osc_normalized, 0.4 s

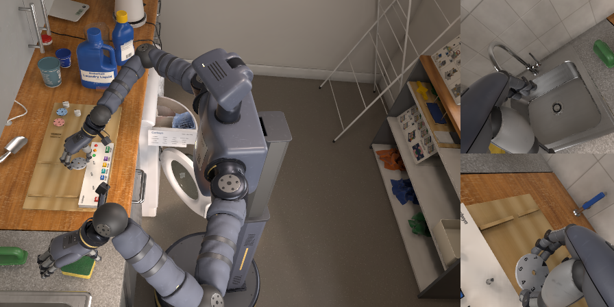R 538 -182 77, 1 1 -100, 93 36 2, 50, tips 15 15 124, 24 81 125, 6 79 125, -10 41 60, -21 40 54. L 489 387 403, 0 0 -100, -100 0 0, 96, tips 15 12 123, 21 -106 124, 4 -106 125, -13 -107 122, -28 -104 102. Base. Camera 323 920 1431, -21 -62 -76, -98 17 13

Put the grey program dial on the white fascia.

[-0.229, 0.425, -0.023, 0.000, 0.000, 0.000, 0.26, 0.000, 0.000, 0.000, 0.000, 0.000, 0.000, 0.000, 0.000, 0.000, 0.000, 0.000, 0.000, 0.000, 0.000, 0.000, 0.000, 0.000, 0.000, 0.000, 0.000, 0.000, -1.00, 0.000, 0.000, 0.000, 0.000, 0.000, 0.000, 0.000, 0.000, 0.000, 0.000, 0.000, 0.000, 0.000, 0.000, 0.000, 0.000, 0.000, 0.000]
